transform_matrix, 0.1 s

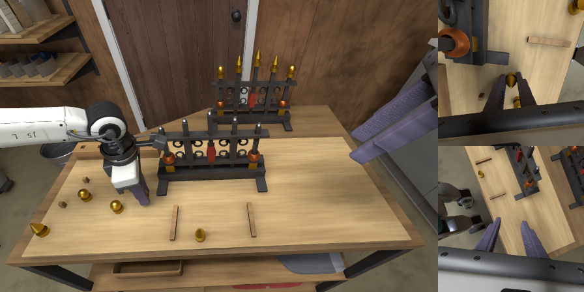R 374 -254 292, 17 29 -94, 86 -51 0, 47. L 450 186 37, 0 0 -100, -97 -25 0, 25. Base. Head -3 46. Camera 151 -4 530, 69 -4 -72, -5 -100 0
right matrix: 0.478 0.861 0.171 0.374 0.810 -0.508 0.292 -0.254 0.339 -0.001 -0.941 0.292; gripper: 0.047
left matrix: 0.246 -0.969 -0.001 0.450 -0.969 -0.246 0.000 0.186 0.000 0.001 -1.000 0.037; gripper: 0.025
base: 0.000 0.000 0.000
head: -0.053 0.801

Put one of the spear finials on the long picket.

right matrix: 0.478 0.861 0.172 0.374 0.810 -0.508 0.293 -0.254 0.340 -0.001 -0.941 0.292
left matrix: 0.247 -0.969 -0.002 0.450 -0.969 -0.247 0.001 0.186 -0.002 0.002 -1.000 0.081; gripper: 0.000
head: -0.050 0.801
